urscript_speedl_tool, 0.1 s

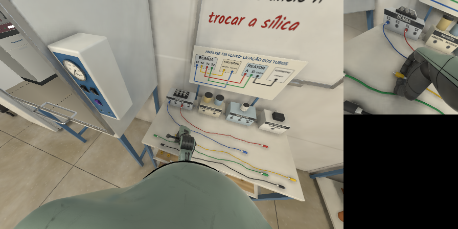R 43 758 390, -28 95 11, 38 0 92, 8, tips 22 37 129, 23 76 131, 8 52 89, -14 49 80. Base. Camera 756, 0 79 62, 100 0 0

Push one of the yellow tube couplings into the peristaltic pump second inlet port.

speedl(in_tool([-0.003, 0.000, 0.003, 0.00, 0.00, 0.00]), a=5)
rq_move(247)
set_thumb([0.000, 0.000, 0.000])
set_index([0.006, -0.020, 0.000])
set_middle([0.000, 0.000, 0.000])
set_ring([0.000, 0.000, 0.000])
set_base([0.000, 0.000, 0.00])
